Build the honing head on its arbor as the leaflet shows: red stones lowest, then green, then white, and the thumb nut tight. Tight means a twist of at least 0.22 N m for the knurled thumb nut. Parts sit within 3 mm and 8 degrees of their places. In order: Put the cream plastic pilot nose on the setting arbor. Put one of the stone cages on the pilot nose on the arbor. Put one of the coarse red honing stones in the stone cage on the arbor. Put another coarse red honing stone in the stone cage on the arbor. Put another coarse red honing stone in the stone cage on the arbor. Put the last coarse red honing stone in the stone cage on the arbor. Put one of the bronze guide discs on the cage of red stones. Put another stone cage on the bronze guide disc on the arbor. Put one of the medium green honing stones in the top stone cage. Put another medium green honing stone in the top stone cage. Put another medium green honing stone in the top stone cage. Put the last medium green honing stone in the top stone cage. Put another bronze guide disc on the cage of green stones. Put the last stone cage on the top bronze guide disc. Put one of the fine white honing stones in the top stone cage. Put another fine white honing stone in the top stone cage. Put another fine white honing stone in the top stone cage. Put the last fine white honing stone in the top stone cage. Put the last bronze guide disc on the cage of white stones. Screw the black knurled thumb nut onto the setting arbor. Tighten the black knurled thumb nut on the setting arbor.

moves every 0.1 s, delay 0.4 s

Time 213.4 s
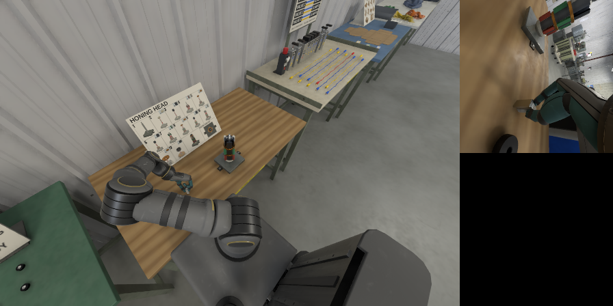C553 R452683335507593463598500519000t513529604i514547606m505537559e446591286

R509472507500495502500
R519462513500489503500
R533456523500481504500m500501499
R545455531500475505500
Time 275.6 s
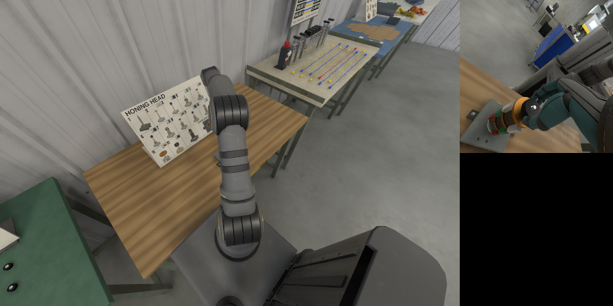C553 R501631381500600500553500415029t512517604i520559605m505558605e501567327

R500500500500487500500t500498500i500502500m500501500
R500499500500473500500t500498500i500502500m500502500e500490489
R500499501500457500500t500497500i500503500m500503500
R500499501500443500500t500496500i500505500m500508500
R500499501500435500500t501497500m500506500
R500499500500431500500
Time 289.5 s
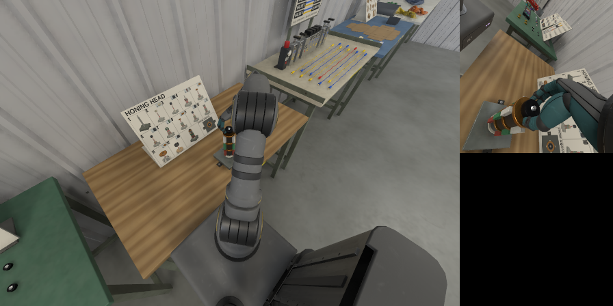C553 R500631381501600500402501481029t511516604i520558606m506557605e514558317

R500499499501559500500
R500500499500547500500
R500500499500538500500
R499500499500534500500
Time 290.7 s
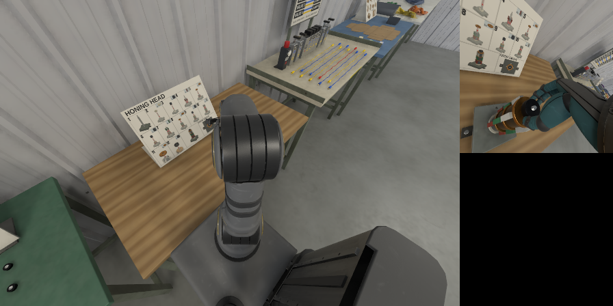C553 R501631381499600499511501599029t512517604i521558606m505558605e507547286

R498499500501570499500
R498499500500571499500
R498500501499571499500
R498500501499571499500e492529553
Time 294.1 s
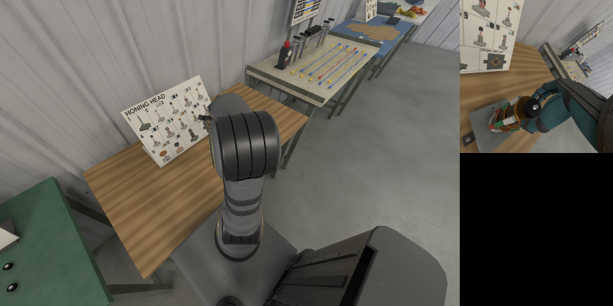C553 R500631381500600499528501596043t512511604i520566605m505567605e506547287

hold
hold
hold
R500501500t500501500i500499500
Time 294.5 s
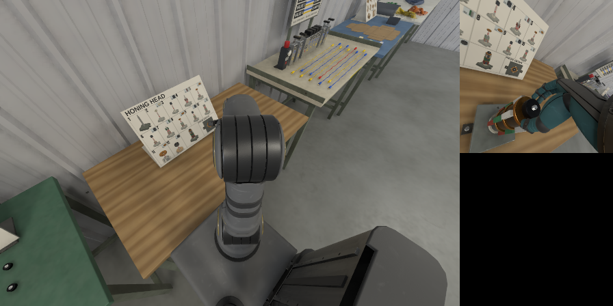C553 R501631381500600500492500600043t512511604i520566605m505567605e507547287

Rt500505500i500495500m501496500
hold
Rt500505500i500495500m500496500
Rt500504500i500495500m500496500
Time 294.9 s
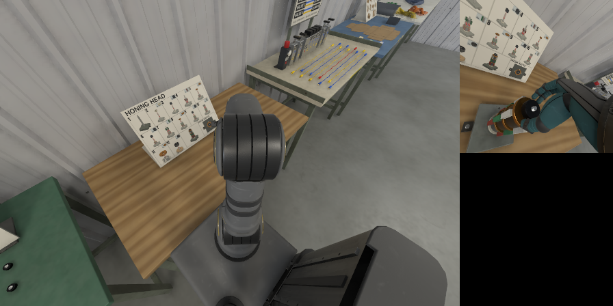C553 R501631381500600500486500599043t512511604i520566605m505567605e508547287

R500499501500502500500t500499500i500495500m500496500
R500500501500509500500i501500500m500496500
R500500501500517500500i500501500m500496500
R500500500500525500500m500498500
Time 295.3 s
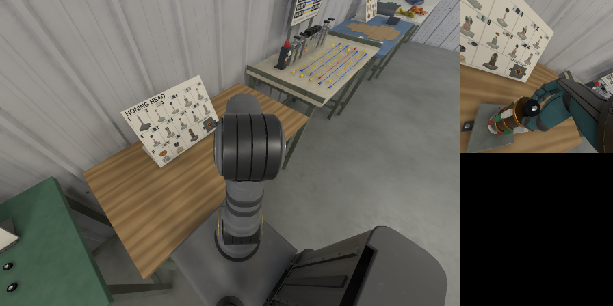C553 R501631381500600500486500599034t512516604i520561605m505563605e508547287

R500500500500530500500t501515497i499491498m500494498
R500500500500533500500t503527493i498485497m499488496
R500500500500536499500t504536486i498481494m499483492
R501499500500548499500t505537484i497480493m499480491
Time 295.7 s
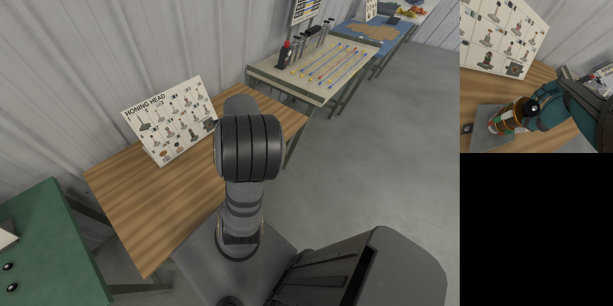C553 R501631381500600500498500600033t512514604i520561605m506560605e507547287

R501499501500559499500t505535486m499481492
R501499500501564500500t505536484
R501499500501560499500t505535485i498481493
R501499499500552499500t504528490i499486496m499485494e495512539
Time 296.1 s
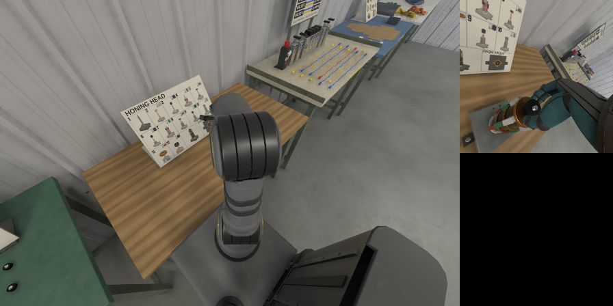C553 R501631381500600499536501593028t512519604i520558605m506560605e506547287

R501499499500544499500t505529489i498485495
R501499499500539500500t507533486i497484494m499482492
R501499499500537500500t510537483i496482493m499481491
R501499498500536500500t511538482i496481493m499480490
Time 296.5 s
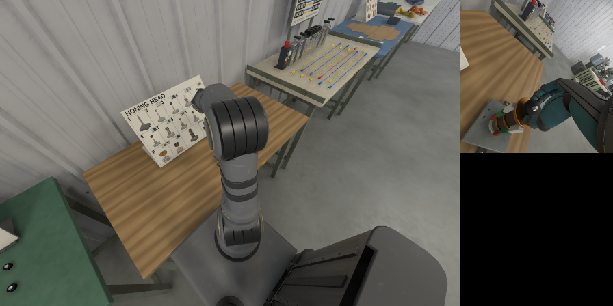C553 R501631381500600500589500546027t511519604i521557605m506559605e504549298

R500499498499533500500
R500499498499526500500t513538482
R500499498499518500500
R500499498500510500500
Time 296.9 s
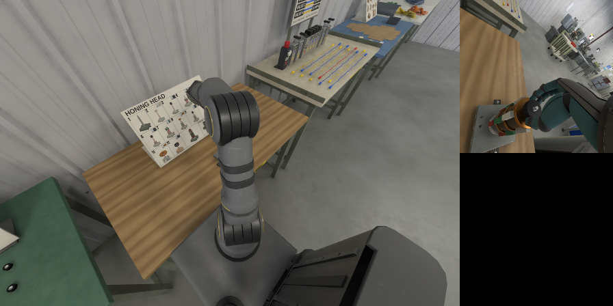C553 R501631381500600500600500500026t507519604i521557605m506559605e502554310

hold
Rt516538482i496481493m497479491
hold
hold
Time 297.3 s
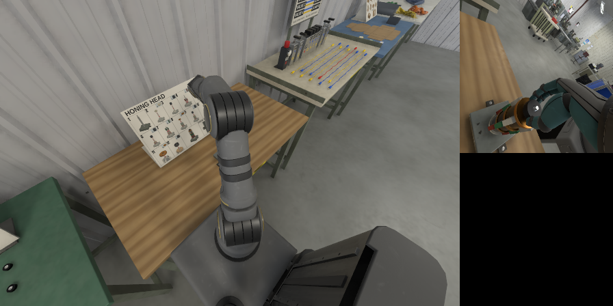C553 R501631381500600500596500472026t506519604i521557605m507560605e501558316

Rt513528490i496486496m501486495
R500500498t503509499i499496499m501496499
Rt499500500i500501500m501501500
Rt499499500m501502500
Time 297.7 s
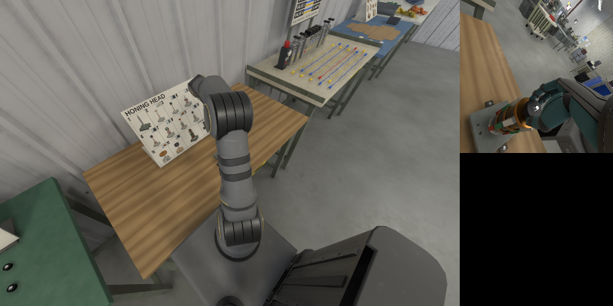C553 R501631381500600500595500470025t507520604i522557605m503559605e501558317

R500499499t500499500i499502500m501503500
R500498499t500499500i499502500m501503500
R500495500t501494500i499506500m500506500
R500490499t504488500i499513500m500511500
R500480497500497500500t505485500i499516500m500515500
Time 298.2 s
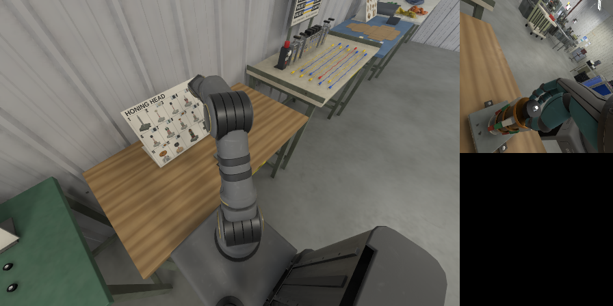C553 R501631381500600500595500470030t506517604i523559605m504560605e501558317

R500471492500492500500t505485500i499516500m501517500
R501462482500482500500t503491500m501510500
R502457473500474500500m501504500
R503454465500467500500t501499500
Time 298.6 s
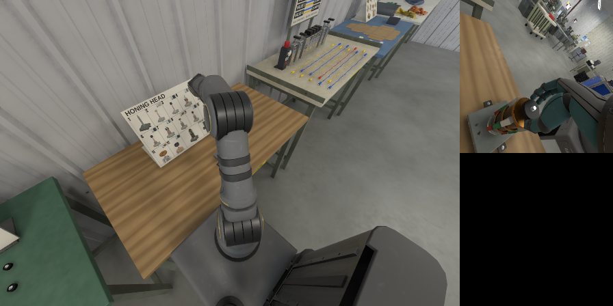C553 R501630381500600500595500469041t507512604i521565605m504567605e501558317

R503456464500465500500
R502464469499470500500
R501474478499479500500
R500486489499489500500
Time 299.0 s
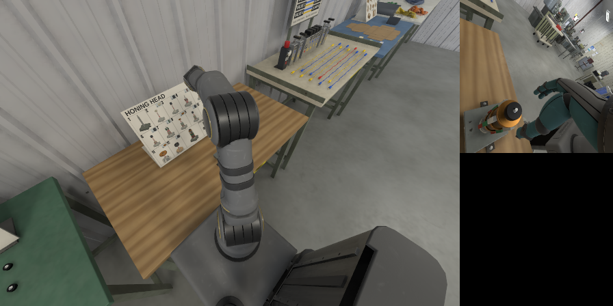C553 R501618376500600500599500486070t512498604i521580605m505581605e502552305

hold
hold
hold
hold
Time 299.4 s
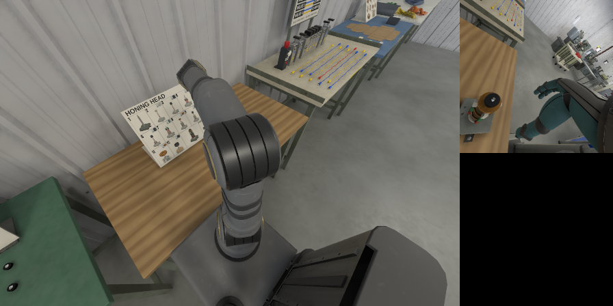C553 R502605365500600500597500523070t513498604i521581605m506581605e505546284

hold
hold
hold
hold
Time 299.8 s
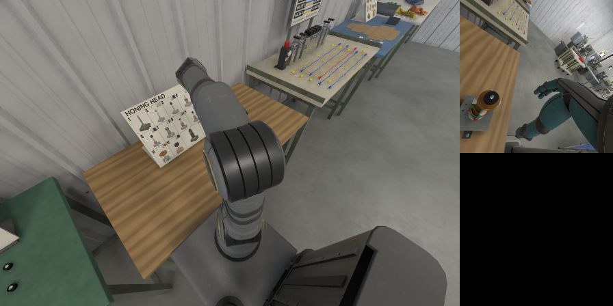C553 R502604363500600500596500527070t513498604i521581605m506581605e505546281

hold
hold
hold
hold
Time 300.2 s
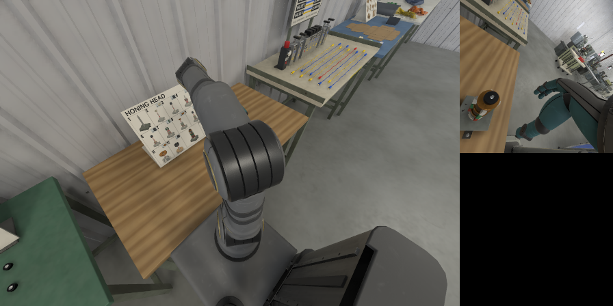C553 R502604363500600500596500526070t513498604i521581605m506581605e505546281

hold
hold
hold
hold
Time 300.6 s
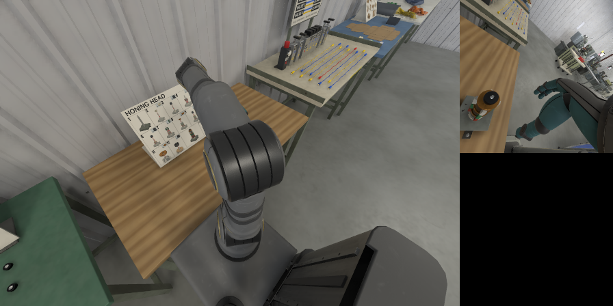C553 R502604363500600500596500526070t513498604i521581605m506581605e505546281

done
